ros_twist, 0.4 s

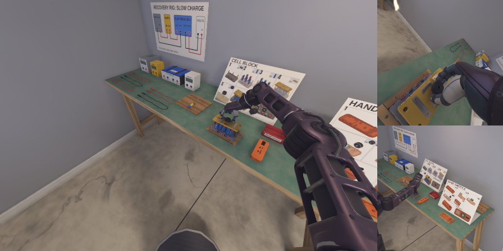R 646 -102 95, 0 0 -100, 30 95 0, 31, tips 12 17 105, 20 61 105, 5 62 105, -8 34 56, -18 33 50. Base. Camera 133 13 527, 70 12 -70, 17 -99 0

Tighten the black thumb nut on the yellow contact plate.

twist: {linear: {x: 0.000, y: 0.000, z: 0.002}, angular: {x: 0.00, y: 0.00, z: 0.01}}
gripper: {position: 0.010}
thumb: {thumb_x: 0.003, thumb_y: 0.036, thumb_z: -0.010}
index: {index_x: -0.002, index_y: -0.017, index_z: -0.005}
middle: {middle_x: 0.000, middle_y: -0.014, middle_z: -0.005}
ring: {ring_x: 0.000, ring_y: 0.000, ring_z: -0.005}
little: {little_x: 0.000, little_y: 0.000, little_z: 0.000}
cmd_vel: {linear: {x: 0.000, y: 0.000}, angular: {z: 0.000}}
